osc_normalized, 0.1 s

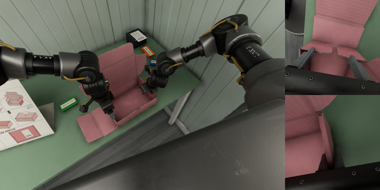R 532 -197 29, 42 11 -90, 26 -97 0, 9. L 445 34 89, 0 -1 -100, 97 25 0, 88. Base. Head -20 58. Camera 110 -22 687, 50 -19 -85, -35 -94 0

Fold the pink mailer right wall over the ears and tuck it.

[0.000, -0.001, 0.040, 0.000, 0.000, 0.000, 0.87, 0.000, 0.000, 0.000, 0.000, 0.000, 0.000, -0.63, 0.000, 0.000, 0.000, 0.000, 0.000]
